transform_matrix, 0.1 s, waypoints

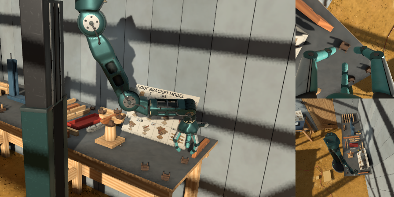R 511 138 79, 0 0 -100, -26 -97 0, 54, tips 0 -36 152, 31 18 153, -30 17 153. Base. Camera 368 -1123 696, -5 96 -29, 100 7 7
matrix: 0.966 -0.259 0.002 0.511 -0.259 -0.966 0.001 0.138 0.001 -0.002 -1.000 0.079; gripper: 0.054; thumb: 0.000 -0.036 0.152; index: 0.031 0.018 0.153; middle: -0.030 0.017 0.153
base: 0.000 0.000 0.000

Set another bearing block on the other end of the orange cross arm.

matrix: 0.967 -0.257 0.001 0.512 -0.257 -0.967 0.002 0.136 0.001 -0.002 -1.000 0.066; thumb: 0.000 -0.035 0.152; index: 0.031 0.018 0.152; middle: -0.030 0.017 0.152
base: 0.000 0.000 0.001
